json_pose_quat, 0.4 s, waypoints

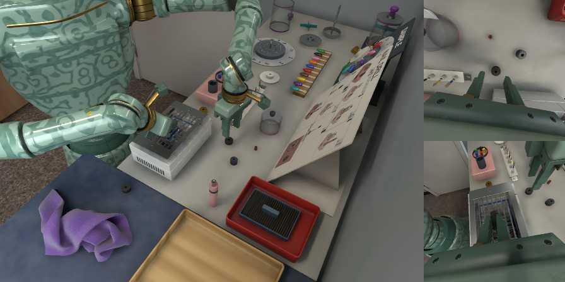R 459 143 107, -29 62 -72, 90 43 1, 11. L 532 304 64, 0 -1 -100, 31 -95 1, 42. Base. Camera 1036 -89 725, -56 36 -75, 54 84 1
{"right": {"position": [0.459, 0.143, 0.107], "rotation": [0.313, -0.494, -0.786, -0.200], "gripper": 0.011}, "left": {"position": [0.532, 0.304, 0.064], "rotation": [0.007, 0.988, 0.156, -0.001], "gripper": 0.042}, "base": [0.000, 0.000, 0.000]}

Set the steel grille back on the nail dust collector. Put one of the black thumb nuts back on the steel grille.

{"right": {"position": [0.459, 0.143, 0.097], "rotation": [0.313, -0.495, -0.786, -0.196], "gripper": 0.007}, "left": {"rotation": [0.007, 0.988, 0.152, 0.000]}}
